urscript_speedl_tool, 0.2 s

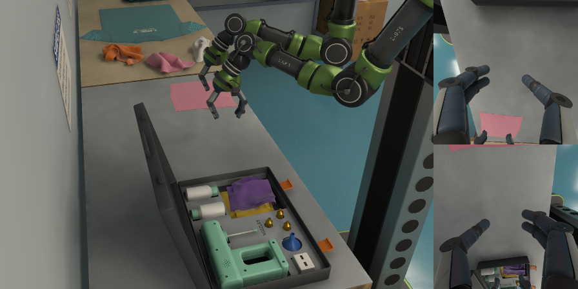R 1 707 1437, 2 100 0, 98 -2 20, 54, tips 0 -36 145, 12 35 147, -12 35 146. L 34 707 1238, 2 100 0, -98 2 -20, 55, tips 0 37 145, 12 -35 147, -12 -35 147. Base. Camera 884, 0 56 83, 100 0 0

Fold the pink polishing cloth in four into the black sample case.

speedl(in_tool([-0.008, 0.000, -0.003, 0.00, 0.00, 0.00]), a=5) # right
rq_move(146) # right
set_thumb([0.000, 0.000, 0.000]) # right
set_index([0.000, 0.000, 0.000]) # right
set_middle([0.000, 0.000, 0.000]) # right
speedl(in_tool([0.008, 0.000, -0.001, 0.00, 0.00, 0.00]), a=5) # left
rq_move(145) # left
set_thumb([0.000, 0.000, 0.000]) # left
set_index([0.000, 0.000, 0.000]) # left
set_middle([0.000, 0.000, 0.000]) # left
set_base([0.000, -0.040, 0.00])
